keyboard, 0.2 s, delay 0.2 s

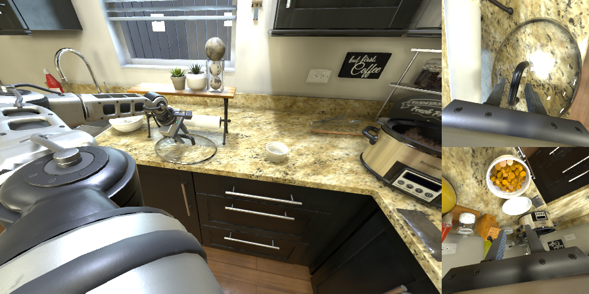R 485 153 -140, 42 71 57, -81 0 59, 40. L -162 373 590, 25 88 41, -28 47 -84, 41. Base. Head 52 36. Camera 437, 0 59 81, 100 0 0

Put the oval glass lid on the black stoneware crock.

L> d1 x40
